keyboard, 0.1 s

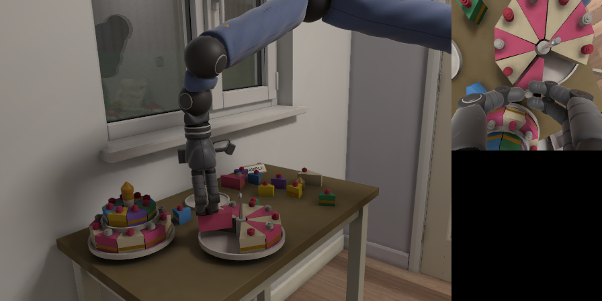R -66 354 815, 2 100 -1, 22 -1 -98, 4, tips 0 -15 158, 15 12 160, -15 11 159. Base. Camera 441, -1 25 97, 100 4 0

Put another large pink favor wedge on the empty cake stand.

> d1 f6 x4
